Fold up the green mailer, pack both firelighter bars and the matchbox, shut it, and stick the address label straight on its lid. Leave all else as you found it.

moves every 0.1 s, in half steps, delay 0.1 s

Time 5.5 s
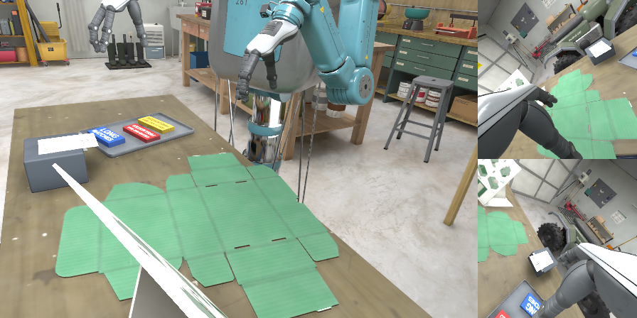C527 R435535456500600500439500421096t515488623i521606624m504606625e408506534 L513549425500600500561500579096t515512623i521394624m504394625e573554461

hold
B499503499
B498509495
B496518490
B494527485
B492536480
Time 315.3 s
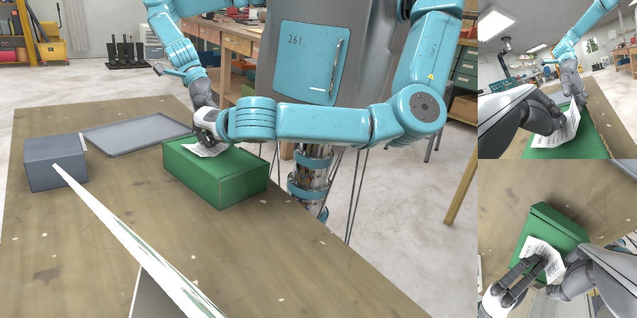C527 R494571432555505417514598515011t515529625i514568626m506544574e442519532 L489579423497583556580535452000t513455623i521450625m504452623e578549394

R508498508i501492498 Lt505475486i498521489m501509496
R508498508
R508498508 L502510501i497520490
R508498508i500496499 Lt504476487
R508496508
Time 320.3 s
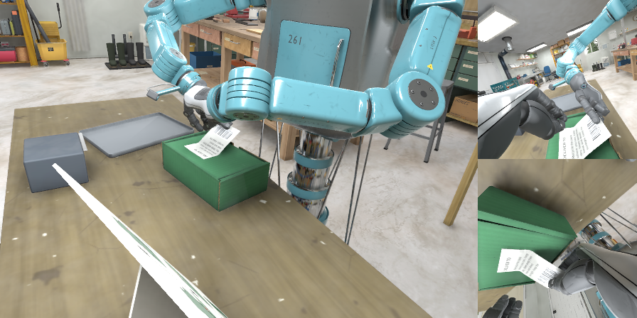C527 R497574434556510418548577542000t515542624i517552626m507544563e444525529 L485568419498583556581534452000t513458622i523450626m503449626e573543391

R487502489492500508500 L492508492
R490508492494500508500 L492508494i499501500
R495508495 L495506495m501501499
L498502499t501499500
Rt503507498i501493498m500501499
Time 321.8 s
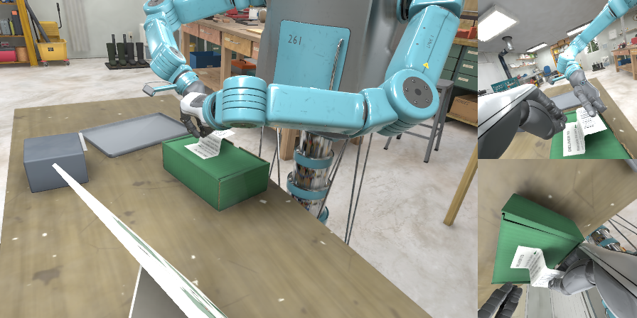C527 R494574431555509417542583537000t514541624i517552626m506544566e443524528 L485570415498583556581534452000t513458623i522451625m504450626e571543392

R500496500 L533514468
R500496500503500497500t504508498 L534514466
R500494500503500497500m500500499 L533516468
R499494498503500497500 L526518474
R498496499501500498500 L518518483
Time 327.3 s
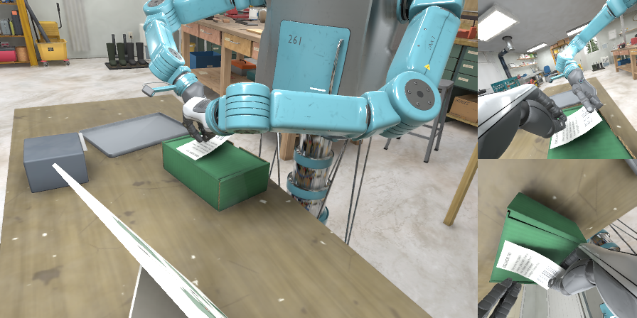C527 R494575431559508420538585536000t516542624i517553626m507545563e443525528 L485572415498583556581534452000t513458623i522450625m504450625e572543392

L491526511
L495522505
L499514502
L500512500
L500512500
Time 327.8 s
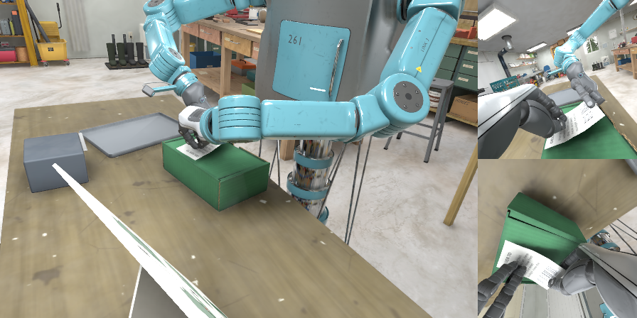C527 R494575431559508420538585537000t516542624i517553625m507545563e444525528 L483578418498583556581534452000t513458623i522450625m504450625e570545395

L500512500
R499502498 L500512500
L501514498
L501516498
hold
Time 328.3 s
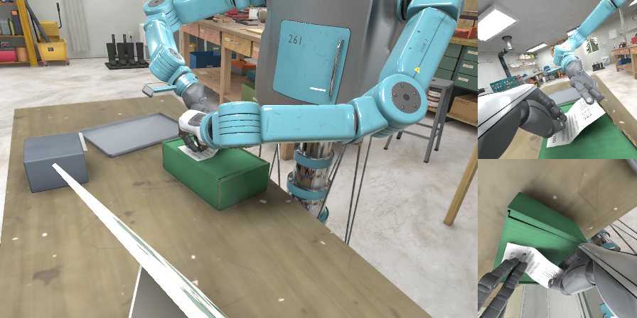C527 R494575431559508420538585536000t515542624i517552625m507545563e444525527 L483580418498583556580535452000t513458623i522450625m504450625e569546396

hold
Rt501506498i501494498
Rt500502499i500498499
Rt500499500i500501500
Rt500499500i500502500 L501516498
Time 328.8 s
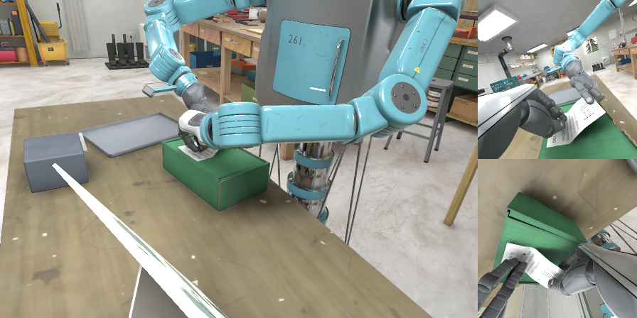C527 R494575431559508420538585536000t515541624i517553625m507545563e444525527 L483580418497583556580535452000t513458623i522450625m504450624e569546396

Rt500498500i500502500
Rt500497500i500503500
Rt500494500i499506500m500500502
Rt500491500i498511499m500499505
Ri498512499m500499504
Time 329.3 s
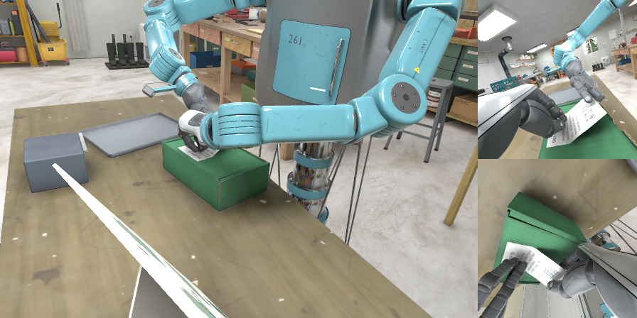C527 R494575431559508420538585536000t515536624i517558625m507545564e444525527 L483580418497583556580535452000t513458623i522450625m504450624e569546396

R498500501t500495500i498510499m500498505
Rm500498504
Rm500499504
Rt500499500i499501500m500500503
Ri499499501m500501503
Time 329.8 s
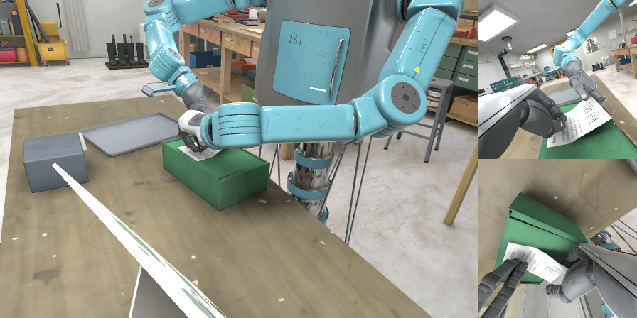C527 R494575431559508419538585536010t515530624i515569624m507542571e444525527 L483580418497583556580535452000t513458623i522450625m504450624e569546396

Ri499498501
Ri499498501
Ri500498501
Ri500498500
hold
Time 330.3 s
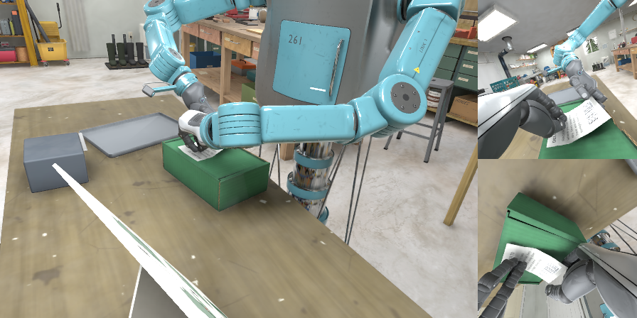C527 R494575431559508420538585536010t515530624i515567626m507543574e444525527 L483580418497583556580535452000t513458623i522450625m504450624e569546396

hold
Ri500499500
hold
R497502497
hold
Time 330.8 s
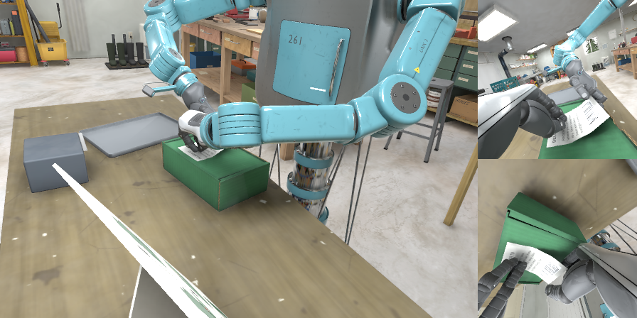C527 R494575431559508420538585536009t515530624i515565626m507543574e444525527 L483580418497583556580535452000t513458623i522450625m504450624e569546396

hold
hold
R501500502
R503500503
R503500503
R502500501
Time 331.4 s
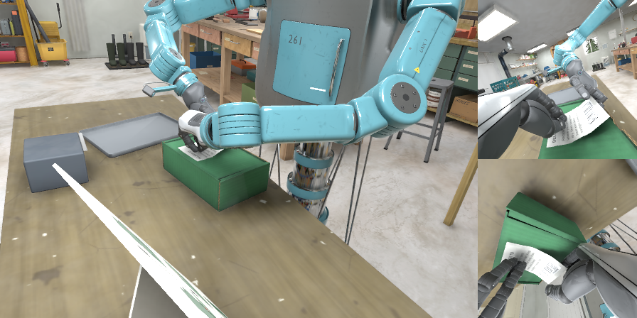C527 R494575432559508420538585536009t515530624i515565626m507543574e444525528 L483580418497583556580535452000t513458623i522450625m504450624e569546396

R503500503
R503500503
hold
hold
R499502498
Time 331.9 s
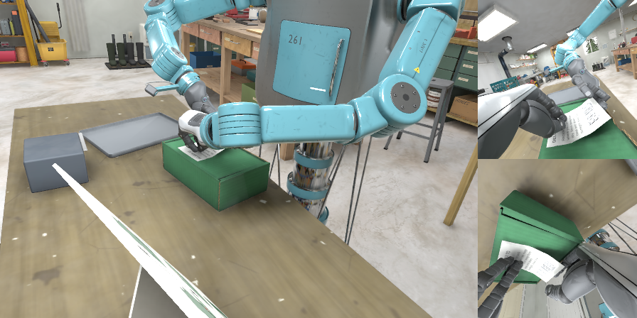C527 R495574433559508420538585536009t515530624i515565626m507543574e443525528 L483580418497583556580535452000t513458623i522450625m504450624e569546396

hold
hold
hold
hold
R502500501
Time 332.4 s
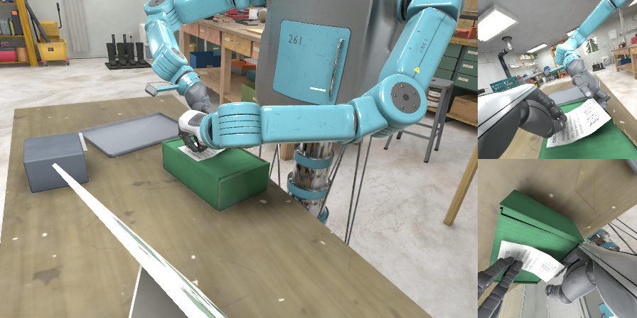C527 R495575433559508420538585536009t515530624i515565626m507543574e444525528 L483580418497583556580535452000t513458623i522450625m504450624e569546396

R505500505
R506500507
R506500507
R507498511
R506496515
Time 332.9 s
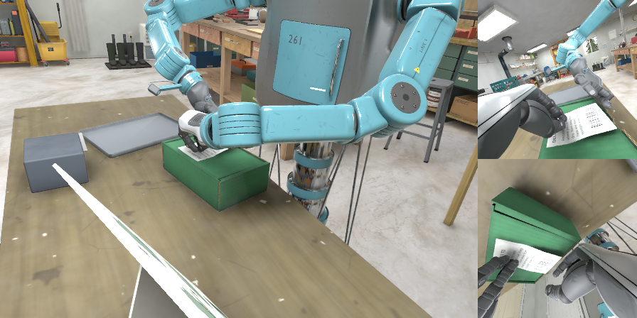C527 R497574434559508420538585536009t515530624i515565626m507543574e443524529 L483580418497583556580535452000t513458623i522450625m504450624e569546396

R496490522
R483480528
R462470535
R448462543
R440456547e502460560
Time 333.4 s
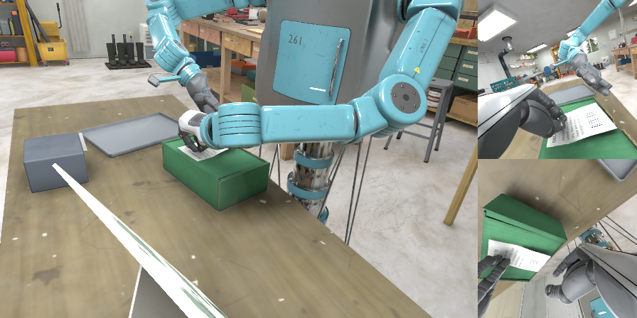C527 R494570441559508419538585536009t515530624i515565626m507543574e443521537 L483580418497583556580535452000t513458623i522450625m504450624e569546396

R440454547
R440456547
R444458544
R453468534
R467478524
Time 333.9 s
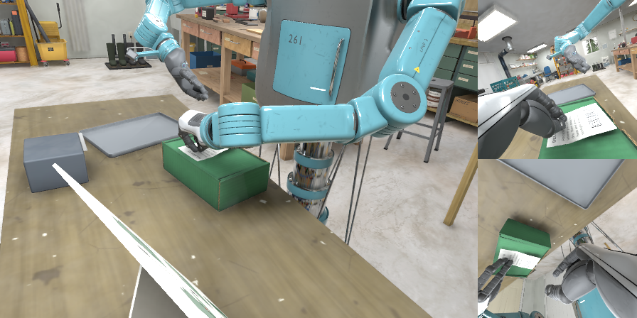C527 R479558454559508419538585536009t515530624i515565626m507543574e445512553 L483580418497583556580535452000t513458623i522450625m504450624e569546396

R484488511
R494496502
hold
hold
L502500499
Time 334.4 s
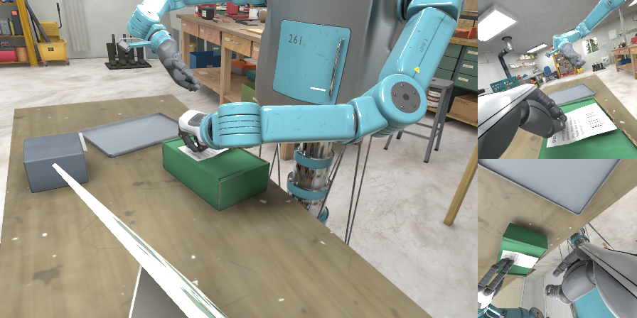C527 R474555457559508420538585536009t515530624i515565626m507543574e446510556 L483580418497583556580535452000t513458623i522450625m504450624e569546396

L507486502e513496486
L521482517
L536486532
L536502532
L524514520
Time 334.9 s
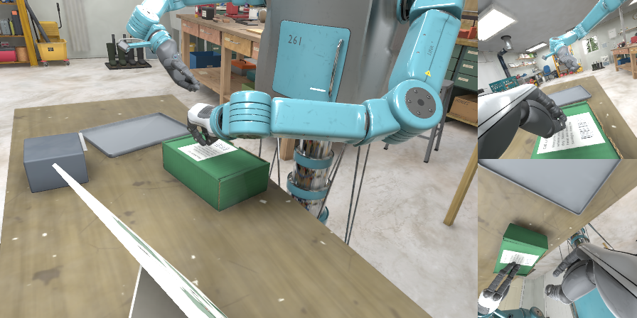C527 R474555457559508420538585536009t515530624i515565626m507543574e446510556 L488577422498583555581534452000t513458623i522450625m504450625e575547393

L511524509
L502522501
L501500502
L507486502
L521482517
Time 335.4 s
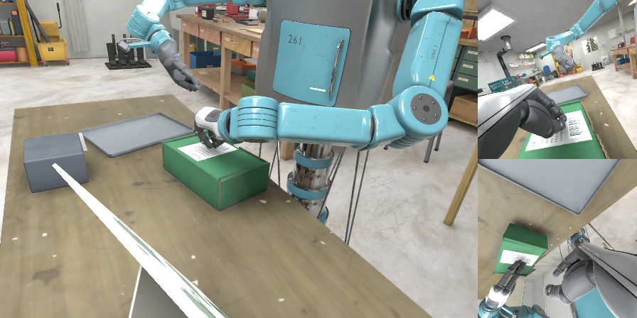C527 R474555457559508420538585536009t515530624i515565626m507543574e446510556 L490579424498583556581534452000t513458623i522450625m504450625e579550394

L536490532
L536504532
L522516519
L508522508
L503522503
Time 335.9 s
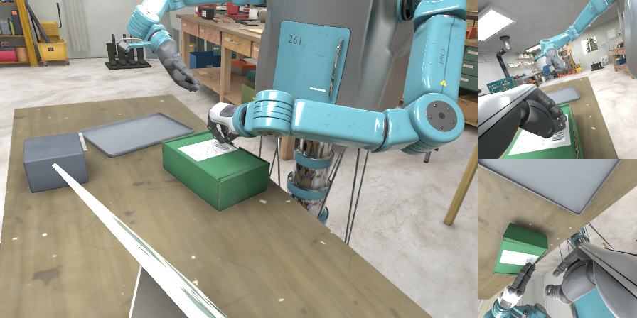C527 R474555457559508420538585536009t515530624i515565626m507543574e446510556 L497580430498583556581534452000t513458623i522450625m504450625e586552393

L500516500
L502514499
L502514499
hold
L502512499
L502504499
L501494502
